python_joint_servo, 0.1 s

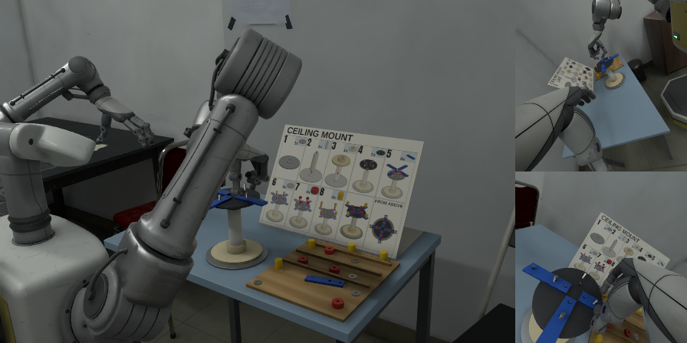R joints 147 50 -119 128 85 -49 106, 557 -12 184, 5 6 -100, 100 2 5, 12, tips 16 31 122, 18 71 124, 7 47 80, -11 43 71. L joints 81 99 -47 95 136 -91 -39, 509 450 234, 0 0 -100, -36 93 0, 104, tips 6 35 118, 25 -136 118, 7 -137 118, -12 -138 114. Torso joints 474. Base. Camera -252 -830 611, 68 66 -31, 68 -73 -5
right.servo_j([2.559, 0.873, -2.085, 2.228, 1.491, -0.855, 1.849])
right.gripper.move(0.012)
right.move_thumb(0.016, 0.031, 0.122)
right.move_index(0.018, 0.071, 0.124)
right.move_middle(0.007, 0.047, 0.080)
right.move_ring(-0.011, 0.043, 0.071)
left.servo_j([1.413, 1.725, -0.824, 1.652, 2.381, -1.582, -0.685])
left.gripper.move(0.104)
left.move_thumb(0.006, 0.035, 0.118)
left.move_index(0.025, -0.136, 0.118)
left.move_middle(0.007, -0.137, 0.118)
left.move_ring(-0.012, -0.138, 0.114)
torso.move(0.474)
base.move(0.000, 0.000, 0.000)

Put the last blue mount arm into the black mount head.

right.servo_j([2.570, 0.973, -2.125, 2.257, 1.492, -0.849, 1.763])
right.gripper.move(0.010)
right.move_thumb(0.016, 0.033, 0.122)
right.move_index(0.018, 0.069, 0.124)
right.move_ring(-0.011, 0.044, 0.071)
left.servo_j([1.415, 1.723, -0.824, 1.651, 2.380, -1.584, -0.683])
left.move_thumb(0.006, 0.035, 0.117)
torso.move(0.473)
